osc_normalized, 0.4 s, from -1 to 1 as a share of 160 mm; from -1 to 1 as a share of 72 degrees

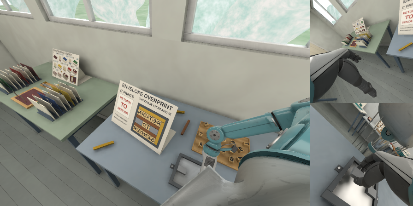R 133 -335 60, 0 0 -100, -50 86 0, 23, tips 15 27 124, 24 65 125, 7 65 125. L 407 309 380, 0 0 -100, -100 0 0, 96, tips 15 12 123, 21 -106 124, 4 -106 125. Base. Head -33 43. Camera 92 -45 698, 62 -40 -68, -54 -84 0

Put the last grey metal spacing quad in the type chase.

[-0.002, 0.003, -0.164, -0.002, 0.002, 0.000, 0.82, 0.000, 0.000, 0.000, 0.000, 0.000, 0.000, 0.000, 0.000, 0.000, 0.000, 0.000, 0.000, 0.000, 0.000, 0.000, -1.00, 0.000, 0.000, 0.000, 0.000, 0.000, 0.000, 0.000, 0.000, 0.000, 0.000, 0.000, 0.000, 0.000, 0.000]
